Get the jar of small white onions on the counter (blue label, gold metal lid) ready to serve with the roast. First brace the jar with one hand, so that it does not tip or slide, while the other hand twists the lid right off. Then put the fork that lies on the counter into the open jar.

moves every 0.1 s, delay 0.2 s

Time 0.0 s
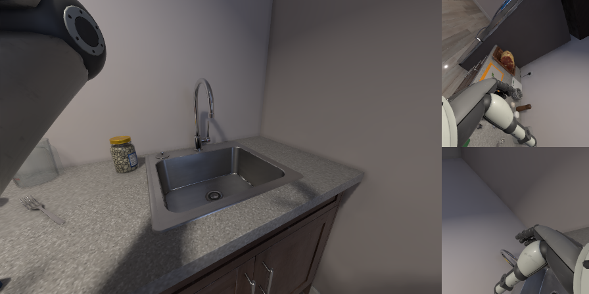C520 R510463292429502570570492571080t513490603i518589604m503590605r489590602l476588586e591504257 L404466244448501585577458548080t513510603i518411604m503411605r489410602l476412586e455485291

hold
Lt500501500i500498500
Lt500507497i500492496m500495498r500498499
Lt500514493i500488493m500490494r500492496l499496497
Lt499517489i500483489m500482488r500486492l499491493
Lt500515488i500484488m500487490r500485490l498485486
Lt499508492m500491493
Lt501504495i500493493m500494495r500494495l499491491
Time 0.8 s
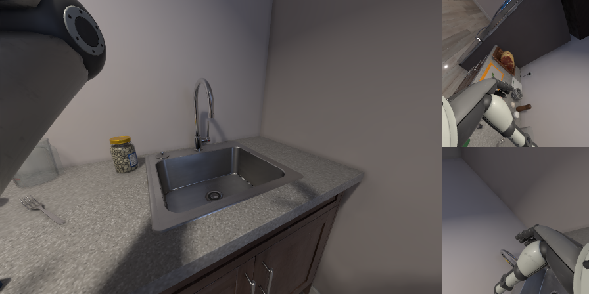C520 R510463292429502570570492571080t513490603i518589604m503590605r489590602l476588586e591504257 L404466244448501585577458548080t512527594i518396597m503395596r489398595l476406581e455485291

Li500497496r500495495
Ll500497497
R499496498 L499497498l499497497e514496495
R498487494501500500500e500487490 L498491494501500500500l499497496e533490489
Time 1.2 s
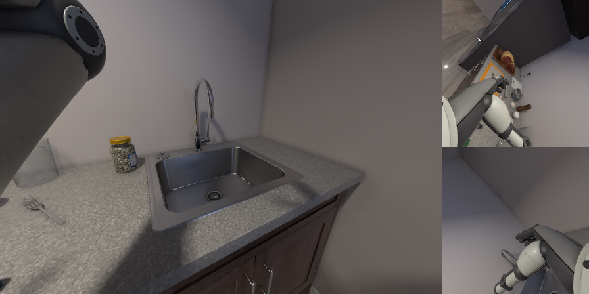C520 R510463292429502570570492571080t513490603i518589604m503590605r489590602l476588586e591504257 L404466244448501585577458548080t513531589i518390590m503390591r489391589l475398574e455485291

R498478491502500499500e501479483 L499483492502500499500e542486482
R499472491e500478482 L498476492502500499500e541486479
R499475498500500500500e499481484 L499476497l499498497e534489480
R500481503e500485485 L500480502e525493484
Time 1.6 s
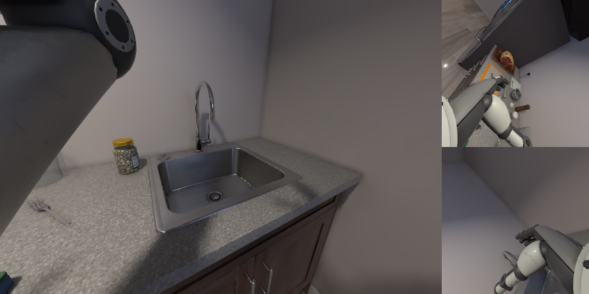C520 R511461294429501570570490571080t513490603i518589604m503590605r489590602l476588586e592503257 L405466246448499586577456546080t513531589i518390590m503389591r489389588l475397572e472485289

R501483502e500487485 L500482502e521495486
R501481501e500486484 L501480502e522496484
R502484504e499489485 L502481504499500500500e523499483
R503492508498500501500e500493486 L503487508498500501500e524504483
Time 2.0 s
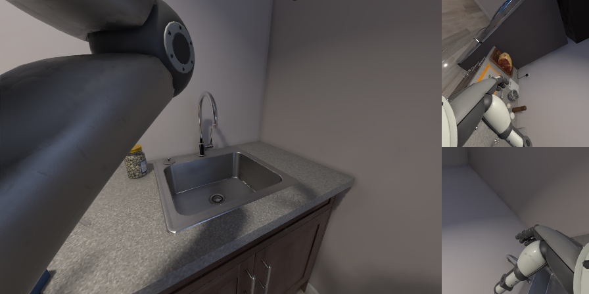C520 R514462302429501570570490571080t513490603i518589604m503590605r489590602l476588586e595506259 L408467255448499585577456546080t513531589i518390590m503389591r489389588l475396572e486492290

R503500510e501500492 L503495509498500501500e523507486
R502504507e500503499 L502500506e514505492
R501503504499500500500e499502502 Le505501498
hold
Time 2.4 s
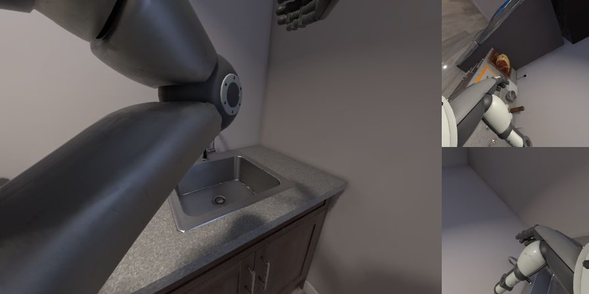C520 R517468312429502570570492571080t513490603i518589604m503590605r489590602l476588586e597512261 L411471265448501585577458548080t513531589i518390590m503389591r489389588l475396572e497502291

hold
L501484501494497502500e485501511
R501500500 L505471510487493504500e470505523
L504470514484488503500e460507527
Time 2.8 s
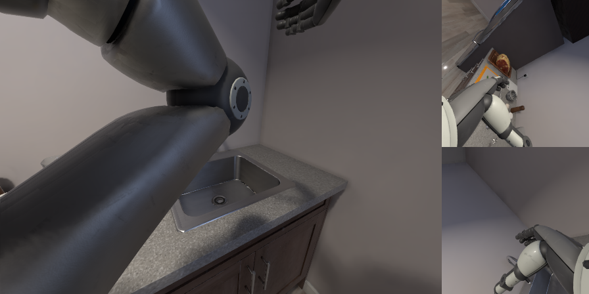C520 R516467311429502570570492571080t513490603i518589604m503590605r489590602l476588586e597512261 L411469264448502585577459548080t513531589i518390590m503389591r489389588l475396572e494501292

R500500501 L501472509483483501500e452507527
L496480499485478499500e452508523
L493489492487474498500e459510517
L495493490489471498500e464512514
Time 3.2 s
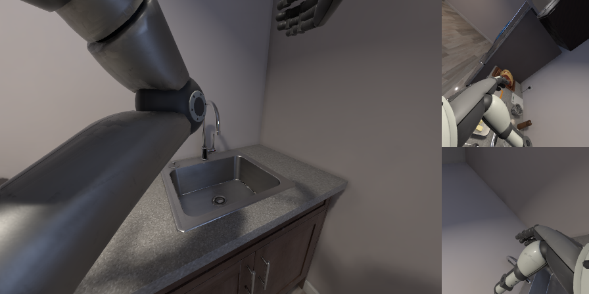C520 R517467312429502570570492571080t513490603i518589604m503590605r489590602l476588586e597512261 L411457268430520569564476573080t513531589i518390590m503389591r489389588l475396572e474504303

L497493488490470500500e464514513
L500493488490470501500e463515511
L502491488490470503500e462516508
L505490491490470504500e462517506
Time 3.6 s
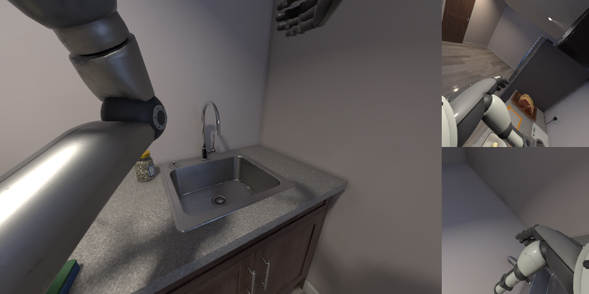C520 R517467312429502570570492571080t513490603i518589604m503590605r489590602l476588586e597512261 L409454261408530527525490596080t513531589i518390590m503389591r489389588l475396572e458511309

L508490495489471505500e461518504
L511489500488471506500e461519502
R499500500500499500500 L512489503488471507500e460519499
R493498498502493501500 L514489506487472507500e460519497
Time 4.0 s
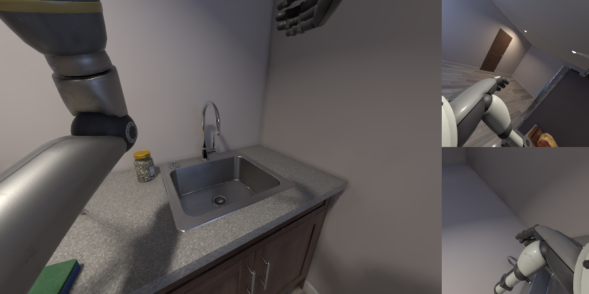C520 R517467312429502570570492571080t513490603i518589604m503590605r489590602l476588586e597512261 L413449257406522473474509596080t513531589i518390590m503389591r489389588l475396572e441519311

R488499497504485502500 L514489510485473507500e461519494
R487506499504477504500 L515490517484474508500e461519491
R489515499502473505500 L516491520484474508500
R496534503495476506500 L515492523484474508500
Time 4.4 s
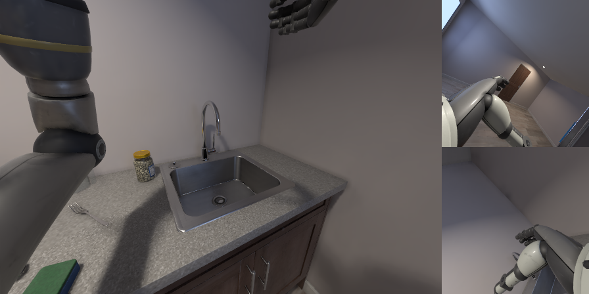C520 R513467311418498558558491581080t513490603i518589604m503590605r489590602l476588586e599519262 L419444259422504438440521577080t513531589i518390590m503389591r489389588l475396572e424527309

R503551508487479507500 L513494528483474508500
R507558509480482510500 L512496533483474507500
R507558507476484512500 L510498536482474507500e463512477
R505553502475484514500 L508501538482475507500e463511474
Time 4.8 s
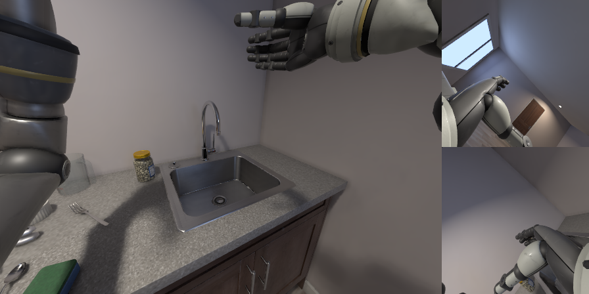C520 R511484312404493527526507596080t513490603i518589604m503590605r489590602l476588586e605540259 L426440270454477414413527540080t513531589i518390590m503389591r489389588l475396572e408535302

R503545497475485517500 L505503540482475506500e466509473
R503535496475487519500 L503506543482474506500
R503526495476488521500 L500509545482474506500
R503517495477489523500 L497511545482474506500
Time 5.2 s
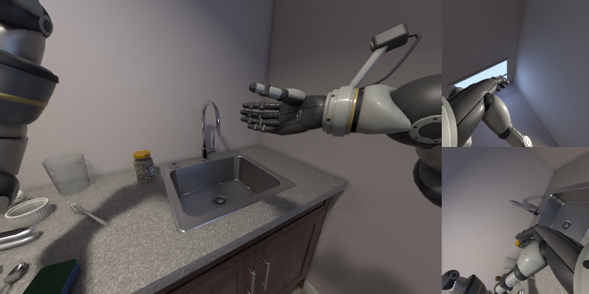C520 R513506311403476510497546588080t513490603i518589604m503590605r489590602l476588586e608557253 L431440288492450414403523496080t513531589i518390590m503389591r489389588l475396572e393539290

R504510496477490524500 L495514546483474506500
R505504498477490525500e495523492 L491517546483474506500
R506499500478491526500 L488519546483474506500
R507495501479492526500 L485520544485473507500
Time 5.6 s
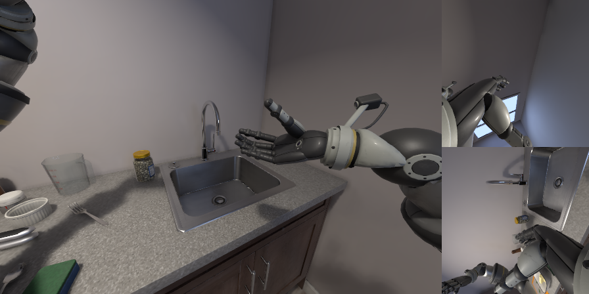C520 R515511309417445509463567564080t513490603i518589604m503590605r489590602l476588586e607569249 L431445310529430435412507453080t513531589i518390590m503389591r489389588l475396572e382539276

R508494503479492526500 L483522544486472507500
R508494506479491525500 L481524542487472507500
R506493507478491525500 L480526539487473507500
R505493509478490525500 L483532539487477507500
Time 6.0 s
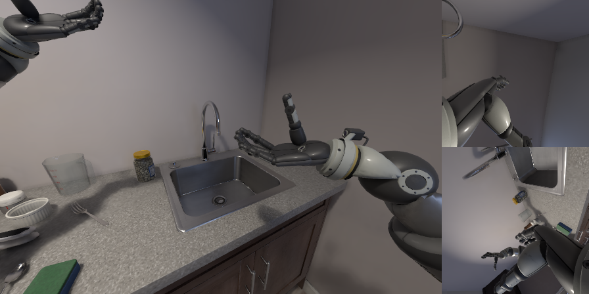C520 R520508312445420524426560530080t513490603i518589604m503590605r489590602l476588586e602578248 L423456333560424475444482419080t513531589i518390590m503389591r489389588l475396572e375536264

R503495511477490524500 L487540538487482507500
R500499514476489522500 L488546537486484509500
R496501514476488521500 L487546533487484510500t499499502i500501502m500502502r500501502l501502503e497498492
R491506515474488519500 L483544530488481513500t499495505i500505504m500505504r500505504l502504505e498496491
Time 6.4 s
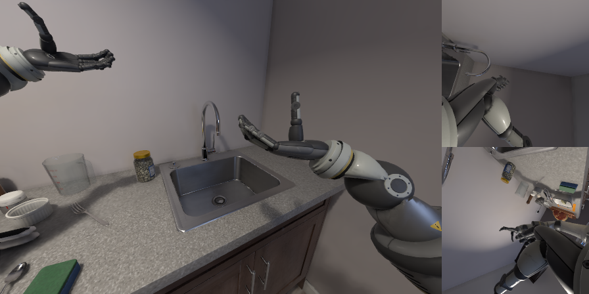C520 R522506316468416545407537503080t513490603i518589604m503590605r489590602l476588586e598582250 L418471350570429507471463412080t513531589i518390590m503389591r489389588l475396572e373533257

R486510516473487517500 L480542528489478517500e498489488
R480515516472487514500 L480540525490477520500i500506504m500505504r500505504l501503503e499482488
R474519516470487511500 L480536523493478521500i500504504m500505504r500504504e502471490
R469522514469488508500 L482535520494479523500t500499501i500503503e506460492
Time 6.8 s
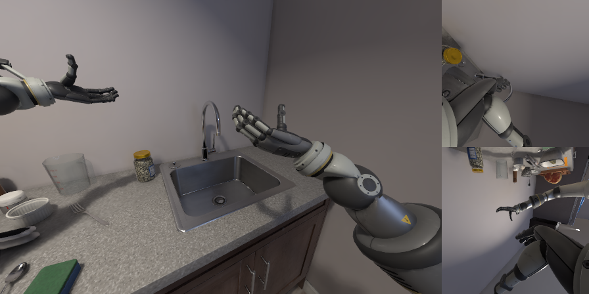C520 R518510324479433571403505476080t513490603i518589604m503590605r489590602l476588586e598577254 L410491364576450541508445417080t512527593i518395593m503394594r489394591l476401577e372528253

R466526515469489505500 L487537519494481524500t500498502e513448495
R466525515469492503500 L491539518496483524500t500499501i500502501
R468524514469496501500 L494543516496486524500t500495503i500504502m500502501r500501500
R472521516469500503500 L495549514495488524500t500499500i500501500m500499500
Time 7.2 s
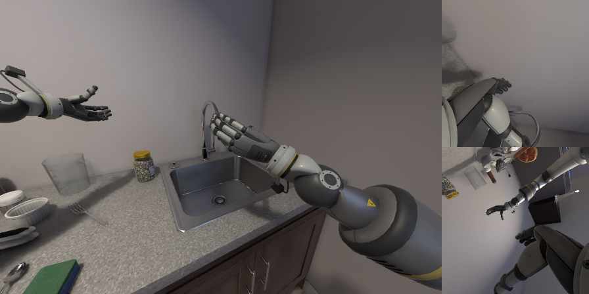C520 R503521332470469590410479463080t513490603i518589604m503590605r489590602l476588586e600557261 L403508374572481567551450430080t512525595i518398596m503398598r489397595l477402578e378507251

R474518517468504506500 L496555513494488525500m500499500e560443541
R478516518468507508500 L497558510494490525500i500498499e557465547
R481513516469510510500 L496559506494491523500e542488544
R484510512472512510500 L495555501494493521500e526503536
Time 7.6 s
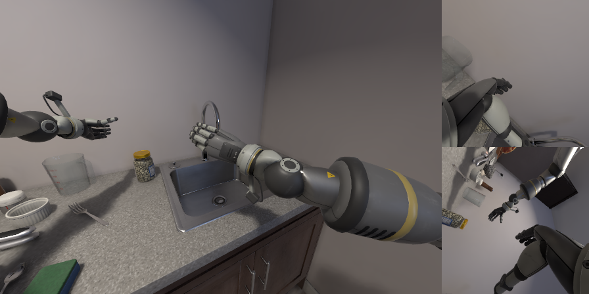C520 R491531339473513595412457480080t513490603i518589604m503590605r489590602l476588586e593535270 L401531380560512579578471445080t512523596i518399597m503398598r489398595l477402578e400484267

R488507509476512509500 L495549497495494519500e514510527
R492507506480510508500 L496541495496496515500e507512520
R494506505485509506500 L497532496496497512500e503511515
R496503502491506504500 L498520497497498508500e502507509
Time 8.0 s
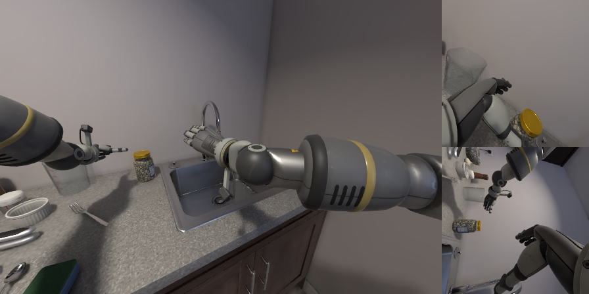C520 R485537345485550585420443519080t513490603i518589604m503590605r489590602l476588586e584525274 L398557380543536583589495455080t512523596i518398597m503397598r489398595l476402578e408487279

hold
R500500500499500500500
hold
hold
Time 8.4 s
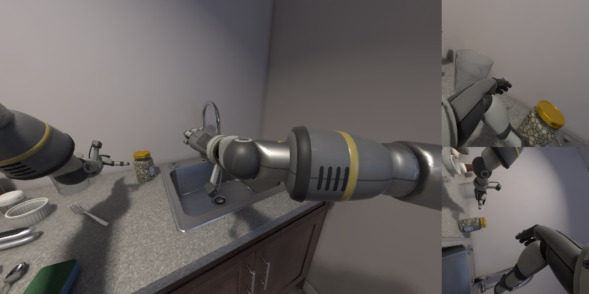C520 R484539345488556582423442528080t513490603i518589604m503590605r489590602l476588586e581523275 L397562379539541582590500457080t512523596i518398597m503397598r489398595l476402578e408489282

L500501501
L503506505e495507503
L505511510e493513506
L506515514e492518509
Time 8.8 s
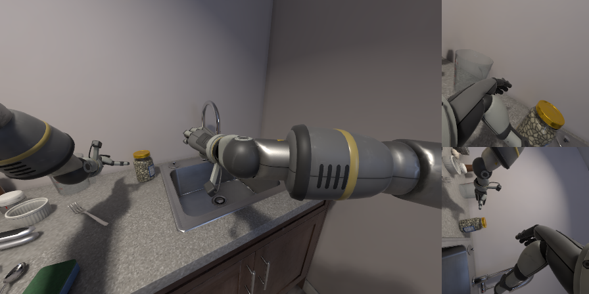C520 R484539345488557582423443528080t513490603i518589604m503590605r489590602l476588586e581523275 L398564381539541582590500457080t512523596i518398597m503397598r489398595l476402578e407491282

L508518517e493521512
L509518520
L510519521e503523519
L512519524e504525517
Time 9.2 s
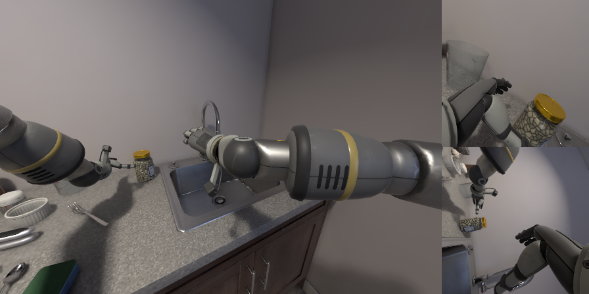C520 R484539345488556582423443528080t513490603i518589604m503590605r489590602l476588586e581523275 L401570387539541582590500457080t512523596i518398597m503397598r489398595l476402578e406499288

L511516524t500498501i500502501m500503501r500502501l500502502
L510511520t500495504i500506504m500506504r500505503l500505504
L509508517e506515511
L507508514i500505503m500505503r500504503l500504503e503514508
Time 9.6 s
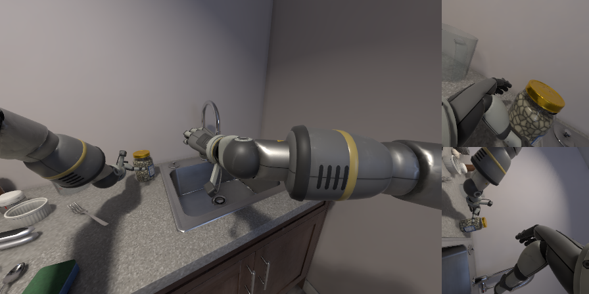C520 R484538345488556582423443528080t513490603i518589604m503590605r489590602l476588586e581523275 L406578398539541582590500457080t512522597i518400598m503400599r489399596l477404580e409508296

L504507511t500497501i500506503m500506503r500504503l500505504e503510506
L503502506i500505503m500506503r500504503
L501500501t500498501i500504503m500505503r500505503l500504503
Lt500497502i500504503m500505502r500505503l500505503
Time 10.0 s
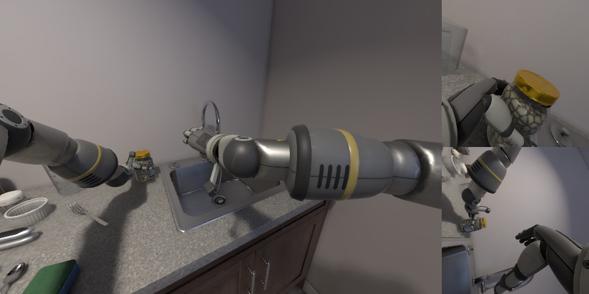C520 R484538345488557582423443528080t513490603i518589604m503590605r489590602l476588586e581523275 L408580402539541582590500457080t512517600i517407602m503407603r490405599l477410584e411512298

Lt500497502i500506502m500505501r500506502
Lt500495502i500502500m500505500r500506501l500503502
Lt500499500m500505500r500505500
Lm500505500r500505500
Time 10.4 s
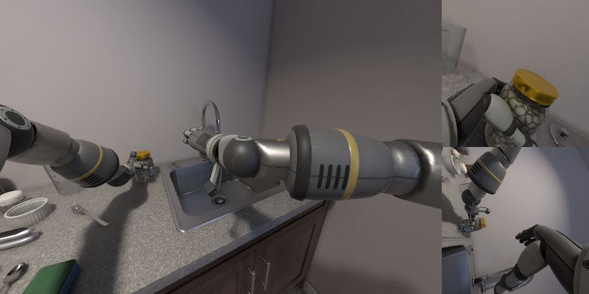C520 R484538345488556582423443528080t513490603i518589604m503590605r489590602l476588586e581523275 L408580403539541582590500457080t512515601i518411604m503413605r490412602l477414587e411513298

Lm500505500r500505500l500502501
Lm500505500r500505500l500504502
Lm500505500r500505500
Lm500505500r500505500
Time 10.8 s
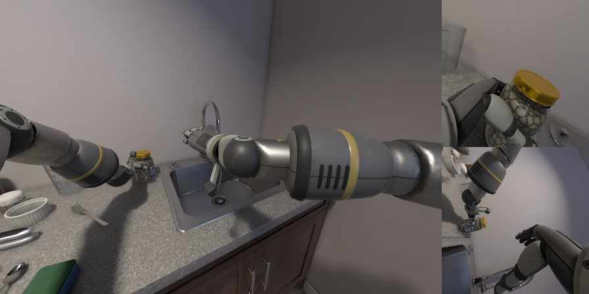C520 R484538345488556582423443528080t513490603i518589604m503590605r489590602l476588586e581523275 L408580403539541582590500457080t512515601i517411604m503418605r490417602l477416588e411513298

Lt501493502i500504501m500502500r500502500l500502501
Lt501477505i500512503m500505500r500503500
Lt501462503i500520503m500510499r500505501
Lt501460501i499522503m500512499r500507501
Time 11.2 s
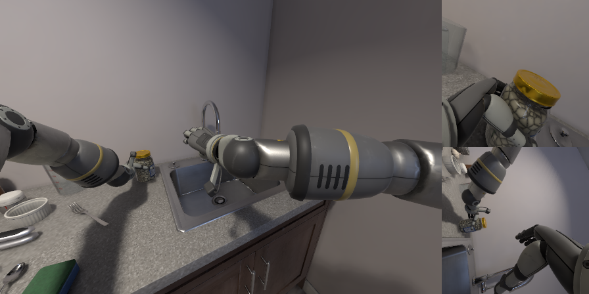C520 R484538345488556582423443528080t513490603i518589604m503590605r489590602l476588586e581523275 L408580402539541582590500457080t513511602i518414605m503420605r490420602l477420590e411513299

L500499501
L500497501m500513499
L500493501t500463500i500522503
R500500500 L499489501i500521503
L499486500
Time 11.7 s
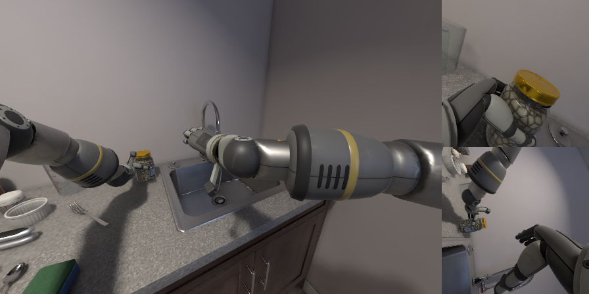C520 R484538345488557582423443528080t513490603i518589604m503590605r489590602l476588586e581523275 L408580402539541582590500457079t512509603i516414605m503420605r489420602l477420590e411512298

L500485499
L501490499t504464500m501515499
L500494499t505462499m501513499r501505500
hold
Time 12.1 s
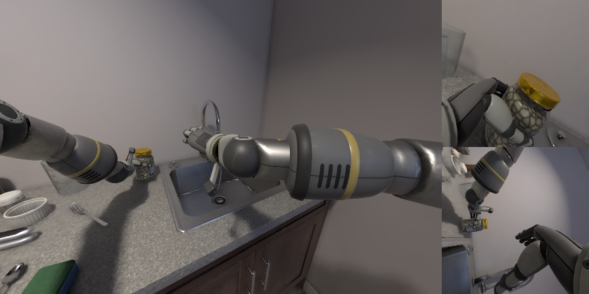C520 R484538345488556582423443528080t513490603i518589604m503590605r489590602l476588586e581523275 L408576402539541582590500457077t507508603i516417606m503419605r489420602l477420590e411509297

L500496499t507462500
hold
hold
L501498495501501499500
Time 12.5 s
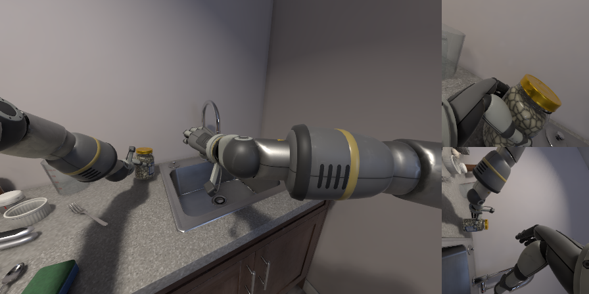C520 R484538345488556582423443528080t513490603i518589604m503590605r489590602l476588586e581523275 L408575402539541582590500457077t507508603i517416606m503419605r489420602l477420590e411509297

L502497489503502498500t508462500r500506501
L503496485504502497500
L505496484504503497500
L507496481504504497500
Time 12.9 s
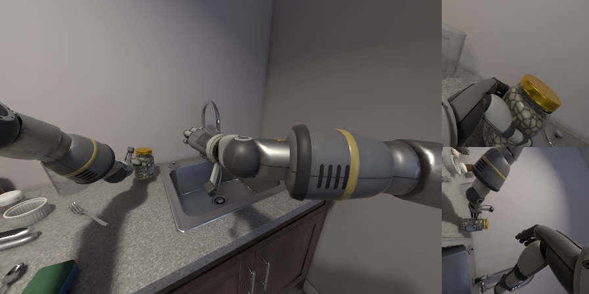C520 R484538345488557582423443528080t513490603i518589604m503590605r489590602l476588586e582523275 L409575399541538583590499455077t508508603i517416606m503419605r489420602l477420590e407509294

L507496478505505496500
L508496476504507497500
L509497474503509498500t509462499
L512497472503510498500
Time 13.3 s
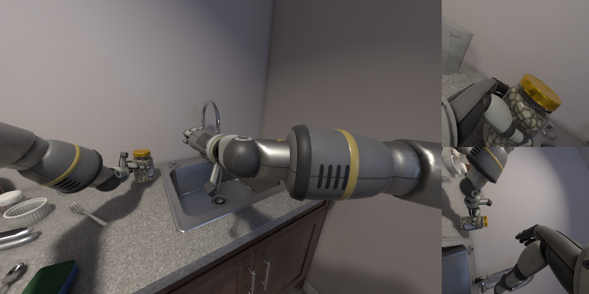C520 R484538345488557582423443528080t513490603i518589604m503590605r489590602l476588586e582523275 L412574390550530581586498448077t508508603i516416606m503419605r489420602l477420590e398510287

L513497469502511498500e473509472
L514497467501513498500e474509470
L516497465501514498500
L517498465501515499500
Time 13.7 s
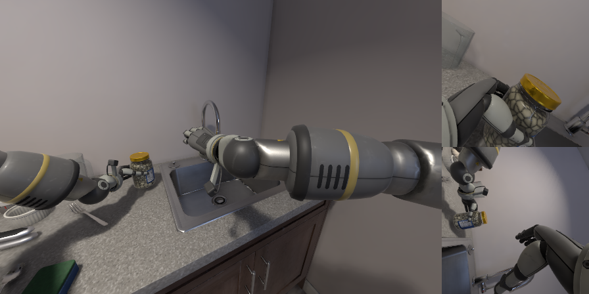C520 R484538345488556582423443528080t513490603i518589604m503590605r489590602l476588586e582523275 L418574376564526572575497434077t510507603i516416606m503419605r489420602l477420590e386513275

R501500499499501500500 L518498466500515500500
R499501499496503502500 L517498466500515500500t506462499i500519502r501505500
R496502500492505504500 L517497465500515499500
R495505500488508505500 L518499466500515499500
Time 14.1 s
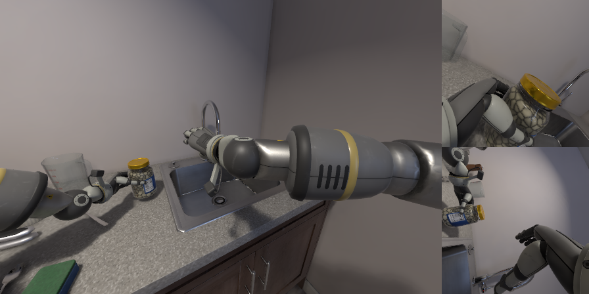C520 R484539345488558581424443530080t513490603i518589604m503590605r489590602l476588586e581523275 L425574363577525559561498421077t510507603i516416606m503419605r488420602l477420590e380513264

R494505499486510506500e486492504 L519498467500515500500
R493506497485511507500e483492505 L520498467500515500500t506462499r501506501e502488493
R492506495484512507500e482493505 L520497468500515500500e503488496
R491507493482513507500 L522498469500515500500e503490497
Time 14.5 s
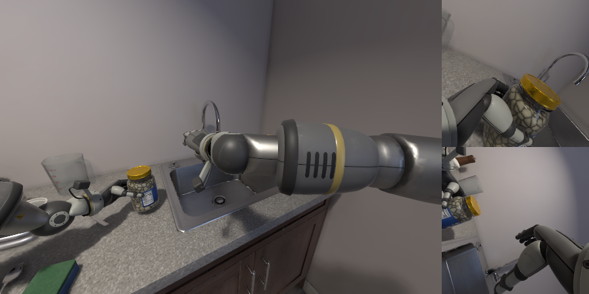C520 R481542345493573568436445553080t513490603i518589604m503590605r489590602l476588586e575520277 L435574345590525537539498408077t509507603i516416606m503419605r489420602l477420590e379510259

R490506492482514508500 L523498470500514500500e504492499
R489505489483514508500 L524499471499514500500
R489505487484514507500 L524497474500513500500
R488503484484515506500 L522497477500511500500
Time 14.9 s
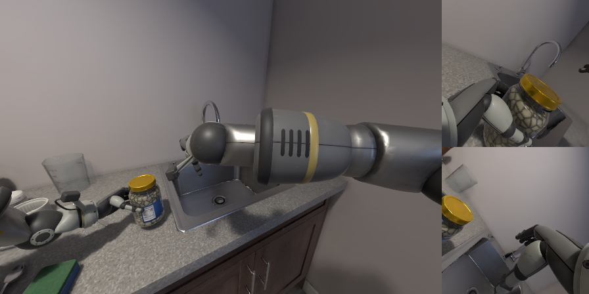C520 R477545341495587549453454576080t513490603i518589604m503590605r489590602l476588586e566519280 L444574333595525519520497402077t509507603i516416606m503419605r489420602l477420590e380507258

R487503481484516505500e476486501 L521498478500511499500
R486503480485516504500e474479498 L519499481500510499500
R487502478485517504500e474485498 L517500483500508500500
R487501476486518503500e473487498 L515501485500507500500
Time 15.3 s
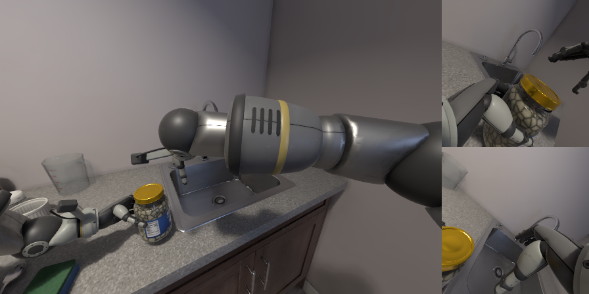C520 R471548332496597525480475595080t513490603i518589604m503590605r489590602l476588586e556513280 L455574322597525500501498400077t509507603i516416606m503419605r489420602l477420590e381506259

R488500475488518501500e472481495 L513502487500507500500
R490500476490517499500e474483494 L509504491500505500500
R492499478492515499500e477489495 L506505494
R493498481494512499500e481489494 L503505497500501500500
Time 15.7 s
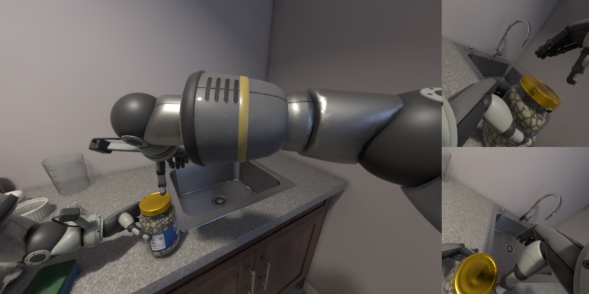C520 R466548322497600508504492600080t513490603i518589604m503590605r489590602l476588586e544507278 L461575316596525491492498400077t509507603i516416606m503419605r489420602l477420590e380508261

R495499486496509498500e484486492 L501505499
R498499493498505499500e491489494
R499499497
hold
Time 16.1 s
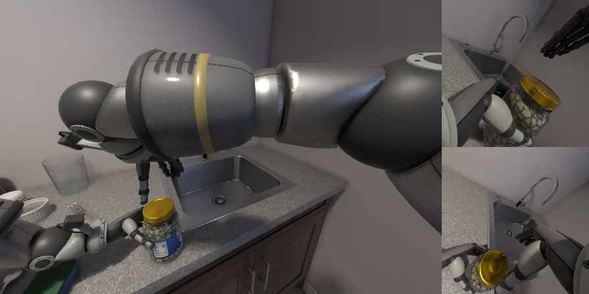C520 R464548315500600500522500598080t513490603i518589604m503590605r489590602l476588586e538502276 L462579315596525490490498400077t509507603i516416606m503419605r489420602l477420590e379512262

hold
hold
hold
hold
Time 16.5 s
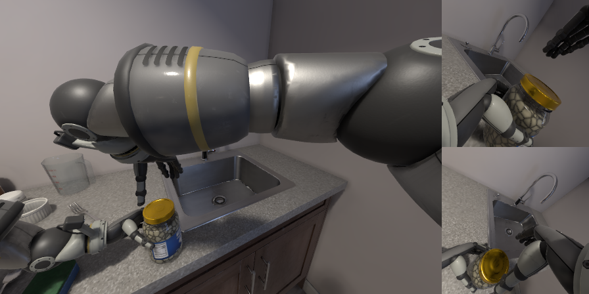C520 R464548315500600500522500598080t513490603i518589604m503590605r489590602l476588586e537502276 L462579315596525490490498400077t509507603i516416606m503419605r489420602l477420590e379511262

L500497499
hold
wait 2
R500506499
R500512499
